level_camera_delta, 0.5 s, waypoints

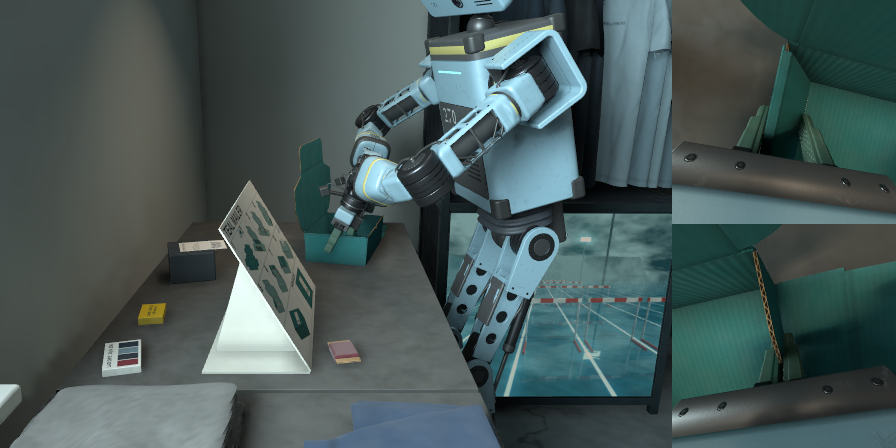R 50 516 1853, -28 96 6, 22 0 98, 3. L -10 494 1626, -43 90 10, 23 0 97, 39. Base. Camera 540, 0 26 97, 100 -1 0

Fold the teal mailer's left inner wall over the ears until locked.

R500510500499499501501 L497522497501500499499 B500500500
